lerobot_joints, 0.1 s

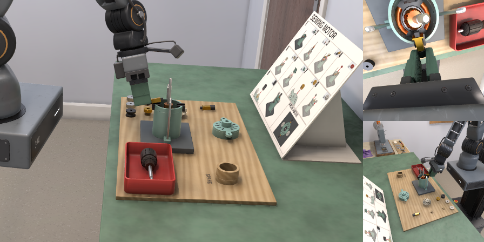R joints -25 10 137 -38 28 49, 386 89 909, 27 -20 -94, 13 -96 24, 12. Torso joints 482. Base. Camera 505 -1205 1409, -2 92 -39, 99 5 8
{"j1.pos": -24.7, "j2.pos": 9.8, "j3.pos": 137.2, "j4.pos": -38.3, "j5.pos": 28.5, "j6.pos": 48.6, "grip.pos": 13, "t1.pos": 482.3, "forward.pos": 0.0, "left.pos": 0.0, "turn_left.pos": 0.0}

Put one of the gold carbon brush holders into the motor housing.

{"j1.pos": -22.7, "j2.pos": 9.1, "j3.pos": 137.9, "j4.pos": -31.9, "j5.pos": 25.2, "j6.pos": 42.2, "grip.pos": 0, "t1.pos": 482.3, "forward.pos": 0.0, "left.pos": 0.0, "turn_left.pos": 0.0}
